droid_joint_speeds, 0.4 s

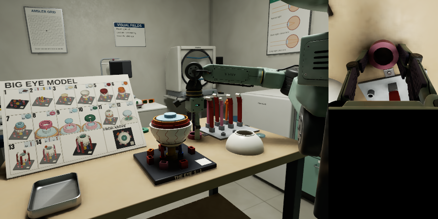R joints 43 99 -79 108 -78 97 -18, 681 97 21, 0 1 -100, 100 -9 0, 56. Torso joints 581. Base. Camera -59 412 282, 95 -25 -20, -26 -96 -4

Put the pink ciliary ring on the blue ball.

[-0.04, 0.13, 0.12, -0.03, 0.16, 0.09, 0.23, 0.59, 0.000, 0.000, 0.000, 0.000]
